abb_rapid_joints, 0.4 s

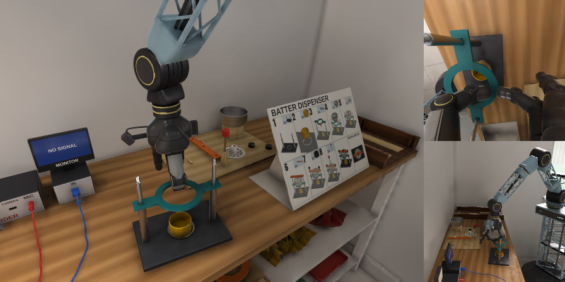R joints -10 44 -18 100 18 43 33, 730 -36 131, -6 0 -100, 64 -77 -4, 8, tips 0 -17 158, 30 94 176, 0 14 161, -30 94 177. Torso joints 547. Camera 465 406 520, 32 -82 -47, -93 -37 2
MoveAbsJ [-10.0,44.0,-17.9,99.5,18.0,42.7,33.3], vmax, fine, tool0;
g_MoveTo 7.7;
Set_thumb [0.0,-17.0,157.6];
Set_index [30.3,94.4,176.5];
Set_middle [0.0,13.9,160.6];
Set_ring [-30.3,94.3,176.5];
Set_torso [546.7];

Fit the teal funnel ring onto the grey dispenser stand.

g_MoveTo 5.5;
Set_thumb [0.0,-17.1,157.1];
Set_index [30.3,93.8,176.4];
Set_middle [0.0,13.4,160.1];
Set_ring [-30.3,93.7,176.5];
